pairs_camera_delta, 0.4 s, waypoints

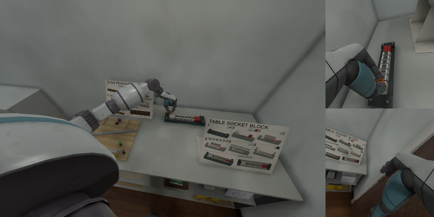R 466 300 -104, 0 72 70, 56 -57 59, 119, tips 21 -14 152, 30 130 154, 6 130 154. L 62 15 844, 7 85 52, -95 22 -22, 1, tips 21 -43 153, 24 -72 155, 9 -56 79. Base. Head 34 44. Camera 731, 0 -72 -70

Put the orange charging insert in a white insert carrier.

R: position x=+0 y=+0 z=+0 rotation rx=+0.4 ry=-0.2 rz=+0.1 thumb thumb_x=+0 thumb_y=+0 thumb_z=+0 index index_x=+0 index_y=+0 index_z=+0 middle middle_x=+0 middle_y=+0 middle_z=+0 | L: position x=+103 y=+9 z=+17 rotation rx=+0.2 ry=+14.2 rz=+13.8 grip=-1 thumb thumb_x=+3 thumb_y=-14 thumb_z=-4 index index_x=+2 index_y=+13 index_z=-5 middle middle_x=+0 middle_y=+0 middle_z=+0 | base forward=+0 left=+0 turn_left=+0.0
